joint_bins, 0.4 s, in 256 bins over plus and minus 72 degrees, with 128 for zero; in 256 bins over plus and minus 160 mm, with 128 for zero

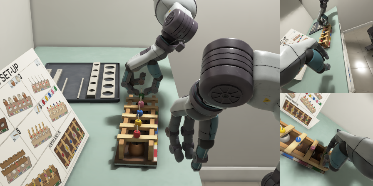R joints 83 45 -99 119 32 -84 101, 608 -137 77, -1 -1 -100, 95 -32 0, 3, tips 24 40 133, 27 72 136, 9 54 83. L joints 48 54 -32 92 94 -82 -61, 638 349 141, 0 0 -100, -15 99 0, 20, tips 21 -38 153, 30 -78 155, 6 -78 154. Torso joints 554. Base. Camera 923 974 559, -25 -89 -38, -96 26 2

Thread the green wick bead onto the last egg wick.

128 128 128 128 128 128 128 1 128 128 128 128 128 128 128 128 128 128 128 128 128 128 128 128 43 128 128 128 128 128 128 128 128 128 128 128 128 128
